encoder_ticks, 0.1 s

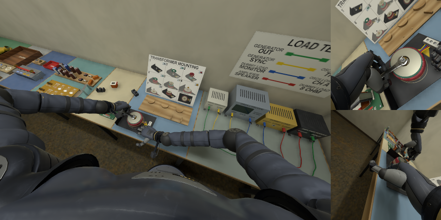R joints 45 6 -109 80 -13 -21 68, 339 191 1, 11 30 -95, 30 90 32, 32, tips 86 61 87, 21 107 123, 3 109 124, -13 107 121, -29 103 103. L joints 80 66 -131 99 15 -14 75, 463 347 63, -2 0 -100, -93 37 2, 3, tips 19 -33 108, 19 -56 108, 7 -45 63, -10 -43 56, -22 -42 51. Torso joints 853. Base. Head 10 57. Camera 117 12 730, 53 9 -84, 17 -99 0
2558,2121,809,2960,1906,1814,2819,32,86,61,87,21,107,123,3,109,124,-13,107,121,-29,103,103,2957,2801,558,3176,2219,1891,2896,3,19,-33,108,19,-56,108,7,-45,63,-10,-43,56,-22,-42,51,853,0,0,2048,2158,2702

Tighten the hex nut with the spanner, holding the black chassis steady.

2566,2116,798,2955,1922,1813,2819,30,86,61,87,21,107,124,4,105,126,-13,107,121,-28,104,102,3019,2754,477,3129,2252,1981,2841,0,20,-41,103,20,-50,105,7,-45,63,-11,-42,56,-21,-41,51,852,0,0,2048,2158,2701
